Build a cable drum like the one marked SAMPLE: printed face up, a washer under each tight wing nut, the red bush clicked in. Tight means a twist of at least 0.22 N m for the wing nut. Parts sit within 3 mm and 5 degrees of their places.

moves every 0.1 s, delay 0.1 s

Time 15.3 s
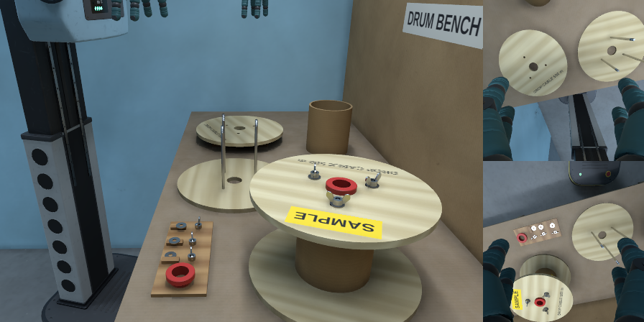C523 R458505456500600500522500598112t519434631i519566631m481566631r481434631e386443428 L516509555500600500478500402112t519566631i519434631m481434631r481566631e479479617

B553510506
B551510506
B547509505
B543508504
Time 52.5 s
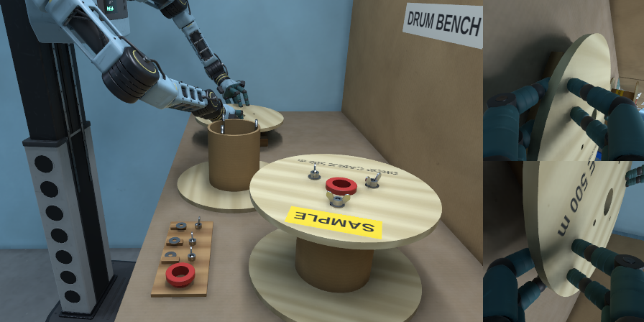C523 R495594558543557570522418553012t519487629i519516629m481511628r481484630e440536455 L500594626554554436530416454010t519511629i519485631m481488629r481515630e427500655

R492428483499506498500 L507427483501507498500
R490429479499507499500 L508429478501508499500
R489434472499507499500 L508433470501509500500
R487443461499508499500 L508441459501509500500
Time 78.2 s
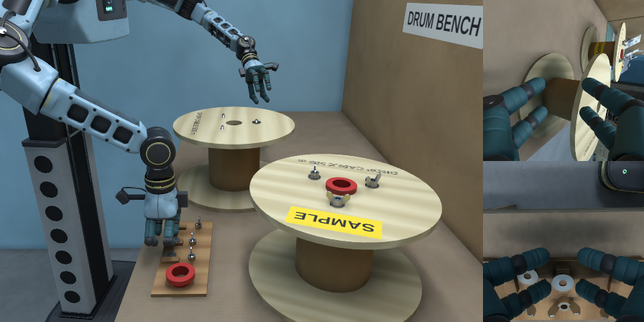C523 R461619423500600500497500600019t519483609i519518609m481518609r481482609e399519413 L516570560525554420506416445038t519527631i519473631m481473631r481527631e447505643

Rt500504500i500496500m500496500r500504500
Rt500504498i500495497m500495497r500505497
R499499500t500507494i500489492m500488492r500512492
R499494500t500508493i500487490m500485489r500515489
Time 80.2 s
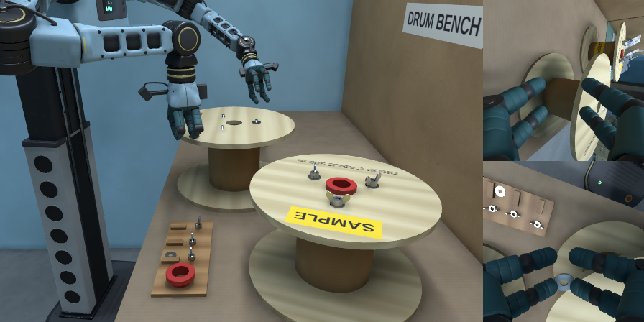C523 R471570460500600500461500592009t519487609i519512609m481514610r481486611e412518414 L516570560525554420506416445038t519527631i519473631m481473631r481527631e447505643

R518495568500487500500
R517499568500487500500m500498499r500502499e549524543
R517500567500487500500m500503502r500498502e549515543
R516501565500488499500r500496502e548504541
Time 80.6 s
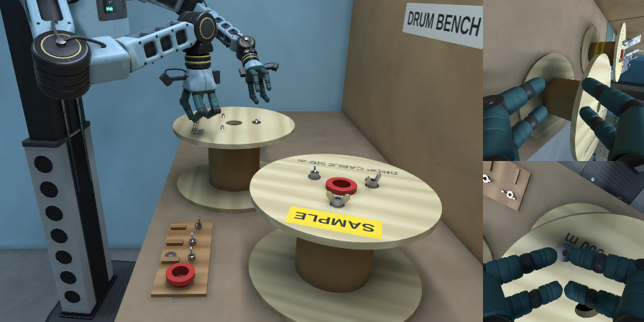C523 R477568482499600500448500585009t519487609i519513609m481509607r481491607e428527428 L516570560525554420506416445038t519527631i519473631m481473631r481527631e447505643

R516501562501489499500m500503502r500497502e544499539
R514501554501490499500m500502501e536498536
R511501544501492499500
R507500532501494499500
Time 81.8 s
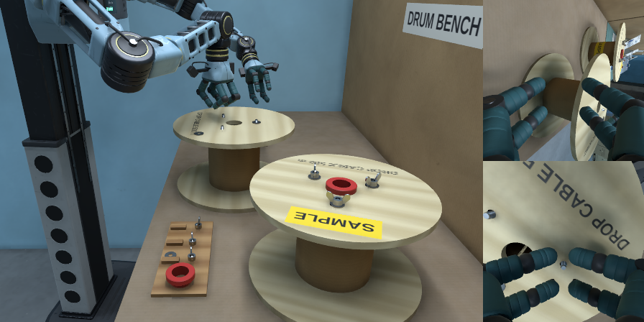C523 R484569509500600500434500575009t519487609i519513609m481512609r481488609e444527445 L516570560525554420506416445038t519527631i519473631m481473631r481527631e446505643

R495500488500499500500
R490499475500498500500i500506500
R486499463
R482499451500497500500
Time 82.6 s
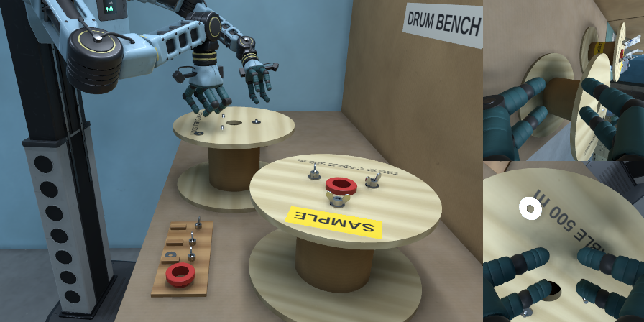C523 R476569487500600500431500572024t519480609i519520609m481520609r481480609e429522424 L516570560525554420505416445038t519527631i519473631m481473631r481527631e446505643

R484499460
R489499471
R492500480499499500500
hold
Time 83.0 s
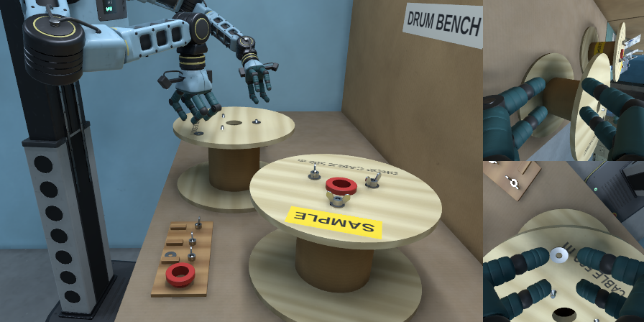C523 R472569474500600501429500571024t519480609i519520609m481520609r481480609e420516416 L516570560525554420506416445038t519527631i519473631m481473631r481527631e446505643

R497500495
hold
hold
hold
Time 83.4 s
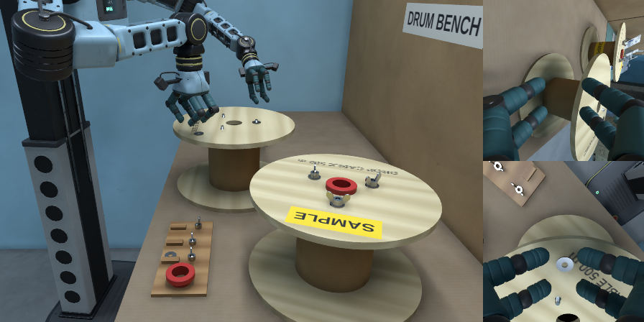C523 R471569472500600500429500570024t519480609i519520609m481520609r481480609e419516416 L516570560525554420506416445038t519527631i519473631m481473631r481527631e447505643

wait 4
R498505500
R498511500
R498517500
R499519501
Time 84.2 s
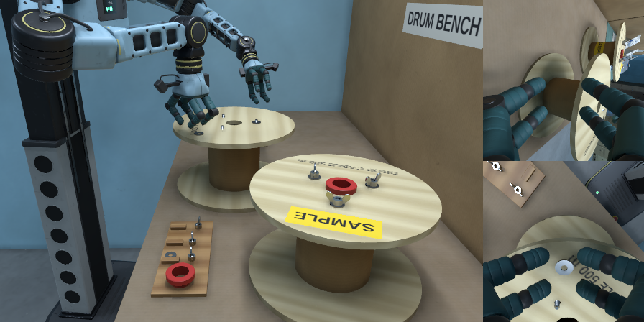C523 R471572472500600500429500570024t519480609i519520609m481520609r481480609e419517416 L516570560525554420506416445038t519527631i519473631m481473631r481527631e446505643

R499517501
R498514500
R498509500500500500500
hold
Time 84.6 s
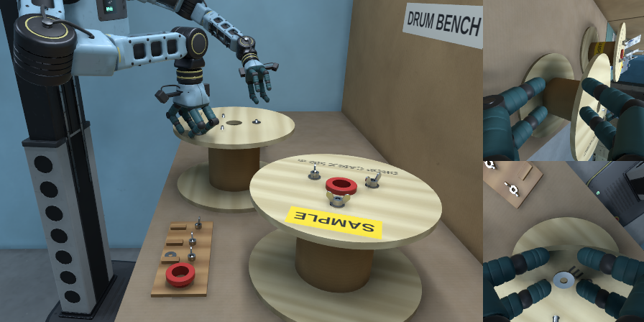C523 R471577472500600500429500570024t519480609i519520609m481520609r481480609e418518416 L516570560525554420506416445038t519527631i519473631m481473631r481527631e447505643

R499501500
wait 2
R499500500t500505500i500495500m500495500r500505500
R499501500
Rt500505500i500495500m500495500r500505500
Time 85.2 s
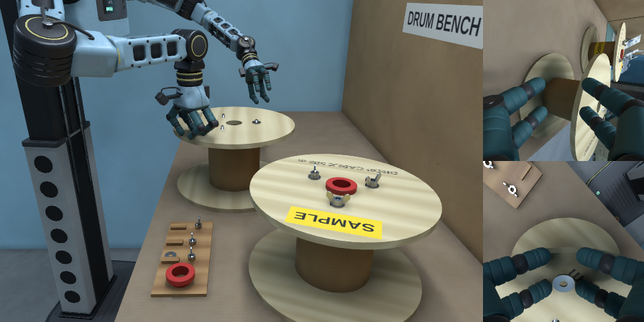C523 R471577472500600500429500570017t519484609i519517609m481517609r481483609e418518417 L516570560525554420506416445038t519527631i519473631m481473631r481527631e447505643

Rt500502500
Rt500506496i500491494m500491494r500509494
R499499500t500511491i500484487m500484487r500516487
R499495500t500511491i500483486m500483486r500518485
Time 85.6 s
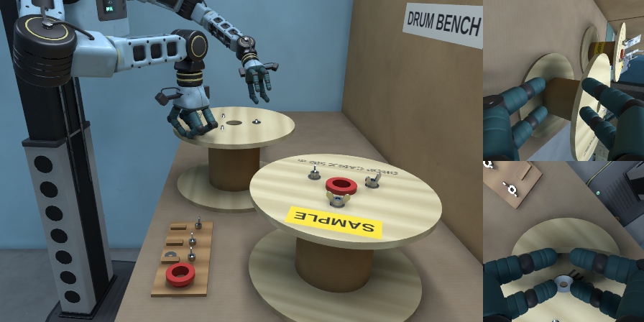C523 R471577472500600500429500570000t519491605i519507604m481514608r481486608e418518417 L516570560525554420506416445038t519527631i519473631m481473631r481527631e447505643

R499489500t500496504i500505505m500499501r500501501
R500486502m500498501
Rr500502501
hold
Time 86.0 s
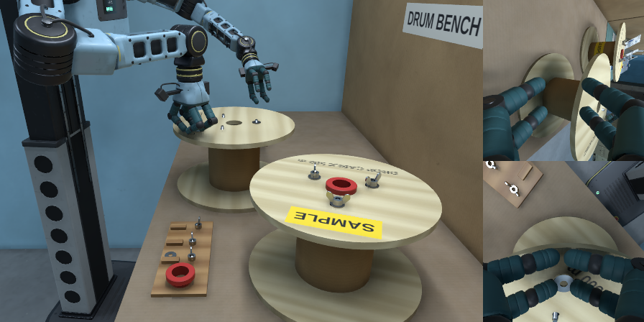C523 R471574473500600500429500570007t519488609i519511608m481514610r481486610e419518416 L516570560525554420506416445038t519527631i519473631m481473631r481527631e447505643

Rm500498500
R499499500m500497499
hold
Rr500503498
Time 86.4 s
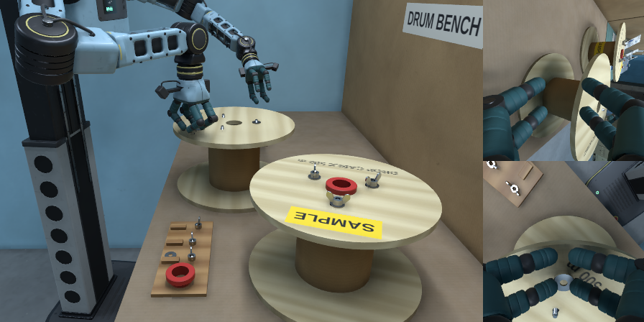C523 R471574473500600500429500570009t519487609i519512609m481514610r481486611e419518416 L516570560525554420506416445038t519527631i519473631m481473631r481527631e446505643

R499495500m500497498
R499489500
R501483506r500503497
R505480516m500496497r500504497
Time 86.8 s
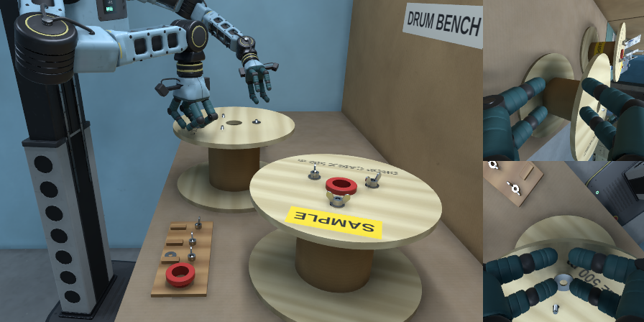C523 R471571473500600500429500570009t519487609i519512609m481514610r481486610e420517416 L516570560525554420506416445038t519527631i519473631m481473631r481527631e446505643

R511483533r500504497
R517491549r500504497
R522498560
R523502565
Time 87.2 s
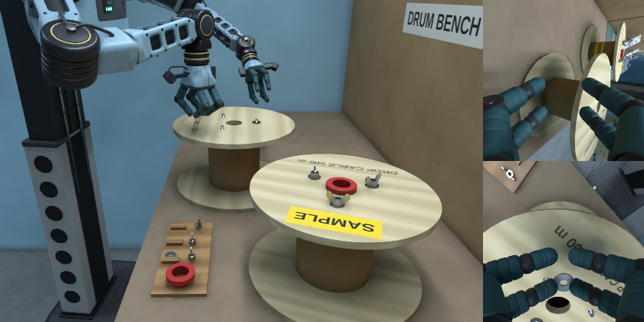C523 R476567486499600500429500570009t519487609i519512609m481514610r481486610e431523426 L516570560525554420506416445038t519527631i519473631m481473631r481527631e447505643

R521504560m500495496r500505496
R517504552
R513503539
R508502527
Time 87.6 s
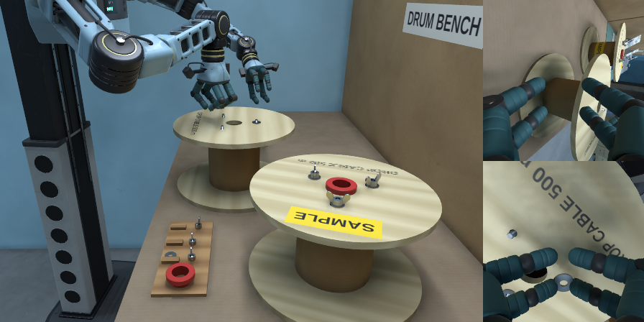C523 R483569504499600499429500570009t519487609i519512609m481514610r481486609e442527441 L516570560525554420506416445038t519527631i519473631m481473631r481527631e446505643

R504501515
R501501507m500494496r500506496
R500500502
hold
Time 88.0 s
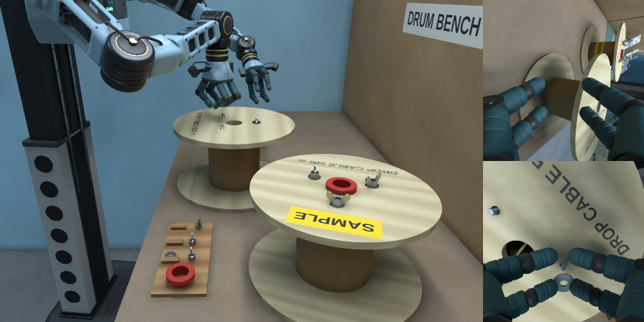C523 R484569508500600500429500570009t519487609i519512609m481514610r481486609e444527445 L516570560525554420506416445038t519527631i519473631m481473631r481527631e446505643

Rm500494495
Rm500493495
Rr500507496
hold
hold
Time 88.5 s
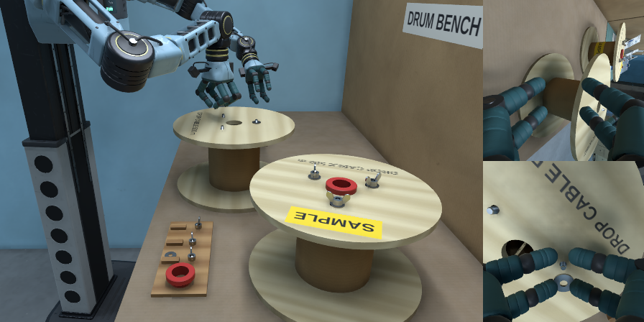C523 R484569508500600500429500570009t519487609i519512609m481514610r481486609e444527445 L516570560525554420506416445038t519527631i519473631m481473631r481527631e446505643

R499500498
hold
Rm500492494r500508495
R499499499
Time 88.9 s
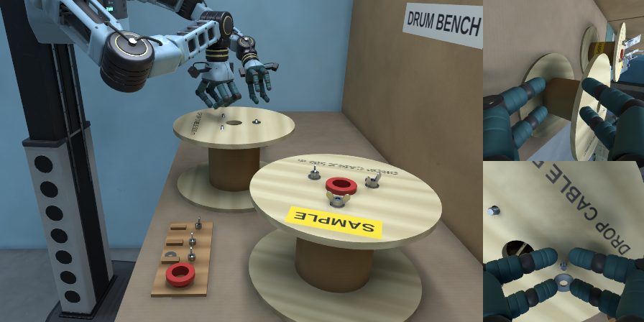C523 R484569508500600500429500570009t519487609i519512609m481514610r481486610e444527444 L516570560525554420506416445038t519527631i519473631m481473631r481527631e446505643

hold
hold
Rr500509495
R499501500t500499500i500502500m500493494r500507495
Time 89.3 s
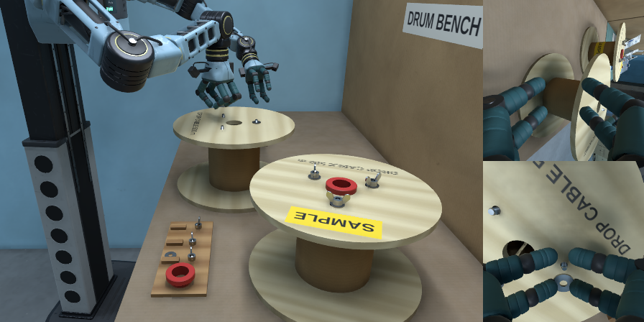C523 R484569508500600500429500570009t519487609i519512609m481514609r481486610e444527444 L516570560525554420506416445038t519527631i519473631m481473631r481527631e446505643

R499505500
R498510500t500499500r500507494
R498513499
R498514499
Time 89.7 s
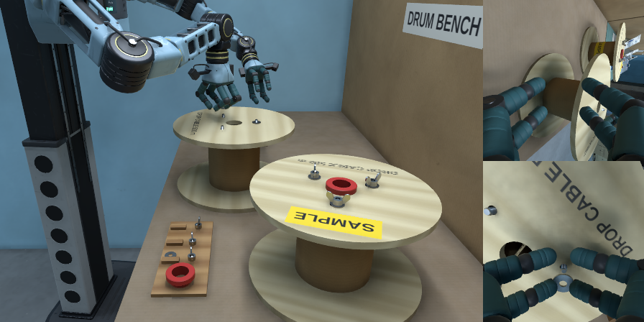C523 R484572508500600500429500570012t519486609i519514609m481513608r481486610e443528445 L516570560525554420506416445038t519527631i519473631m481473631r481527631e446505643

R498513499m500494496
R498512499
R499510499
R499508499
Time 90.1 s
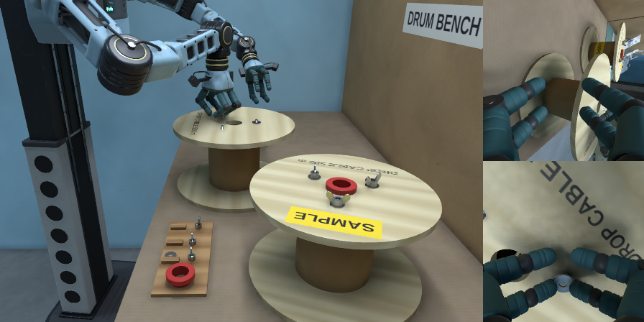C523 R484576508500600500429500570012t519486609i519514609m481513608r481486609e442529445 L516570560525554420506416445038t519527631i519473631m481473631r481527631e446505643

hold
hold
Rm500494497
Rr500507494
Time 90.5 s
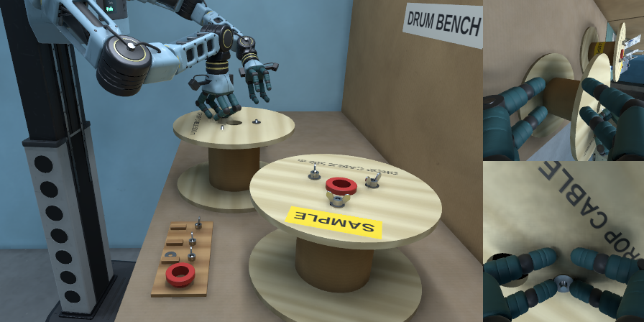C523 R484577508500600500429500570012t519486609i519514609m481514609r481486609e442529445 L516570560525554420506416445038t519527631i519473631m481473631r481527631e446505643

hold
Rm500494496
Rm500494496
Rt500496500i500504500m500498496r500503496
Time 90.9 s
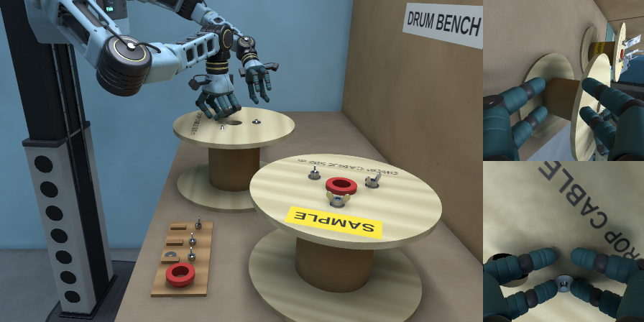C523 R484577508500600500429500570012t519486609i519514609m481514609r481487608e442529445 L516570560525554420506416445038t519527631i519473631m481473631r481527631e446505643

Rt500492500i500508500m500503497r500497497
Rm500504497r500496498
Rm500505499r500494500
Rm500505502r500494503
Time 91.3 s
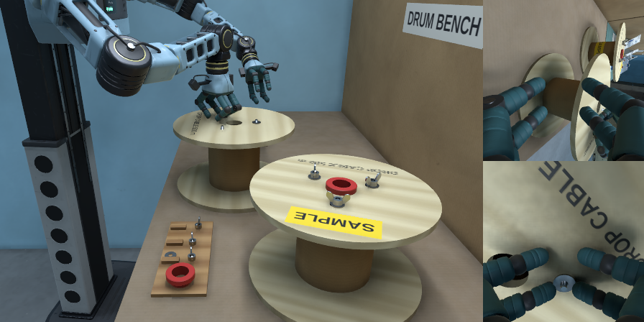C523 R484577508500600500429500570027t519479609i519521609m481518606r481483606e442529445 L516570560525554420506416445038t519527631i519473631m481473631r481527631e446505643

Rm500504502r500495503
Rm500503502
R499496500
R499490499r500499501
R499482499
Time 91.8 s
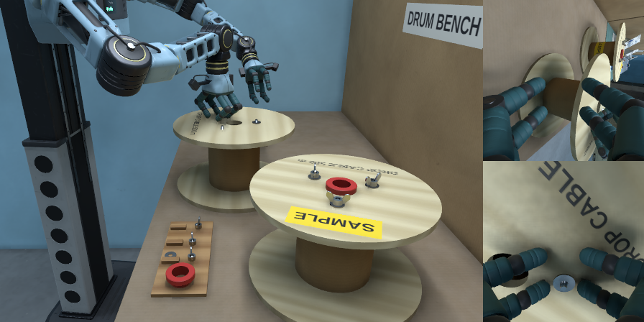C523 R484577508500600500429500570028t519478609i519522609m481522609r481479608e442529445 L516570560525554420506416445038t519527631i519473631m481473631r481527631e446505643

R499476499
R499476500
R498481500e507491498
R499488500e506492498
